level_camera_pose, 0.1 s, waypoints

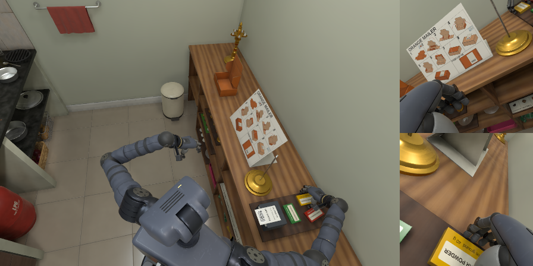R 690 1159 423, 0 100 0, -21 0 98, 71, tips 15 4 125, 21 89 126, 4 90 125, -12 90 122, -27 92 108. L 22 984 592, 9 99 4, -90 10 -42, 69, tips 15 -5 124, 21 -89 126, 4 -90 125, -13 -90 122, -27 -91 108. Base. Camera 1186, 6 80 60, 100 -7 0
R672790356500600500479500598071t500500500i500500500m500500500r500500500l500500500 L506746398509599504410510458069t500500500i500500500m500500500r500500500l500500500 B500500500

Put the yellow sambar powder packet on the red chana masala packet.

R672789356500600500478500598049t500511500i500489500m500488500r500488500l500488501 L506746398509600504410510458070r500501500
